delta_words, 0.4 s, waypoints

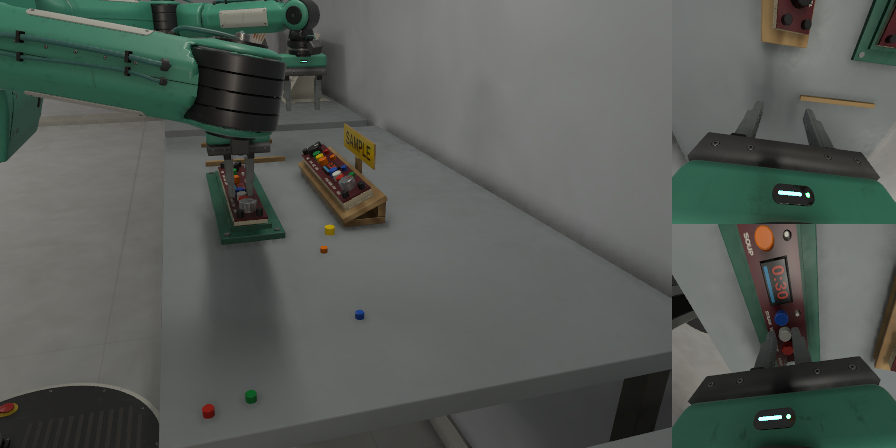R -178 326 987, 0 100 0, 96 0 27, 23. L -81 235 1371, 0 100 0, -98 0 -21, 60. Base. Camera 1179, 0 37 93, 100 0 0

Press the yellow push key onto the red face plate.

R right 23 up 23 near 24 cw 6 open 13 L right 0 tipaway 0 B500500500
